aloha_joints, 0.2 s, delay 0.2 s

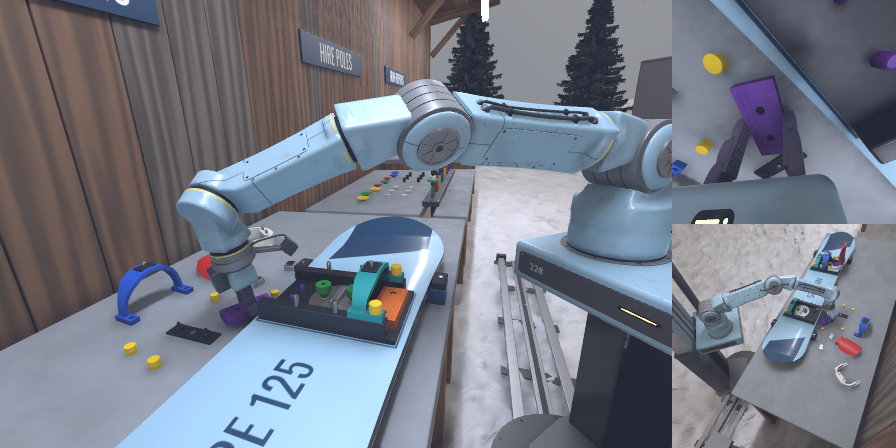R joints -3 75 -33 44 2 90 -65, 732 -107 27, -15 -6 -99, -32 95 -1, 39. Torso joints 568. Base. Camera 715 425 325, -25 -92 -30, -96 28 -7
[-0.047, 1.302, -0.582, 0.763, 0.029, 1.571, -1.130, 0.54, 0.568, 0.000, 0.000, 0.000]

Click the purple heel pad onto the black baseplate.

[-0.130, 1.082, -0.559, 1.048, -0.032, 1.472, -1.299, 0.43, 0.568, 0.000, 0.000, 0.000]
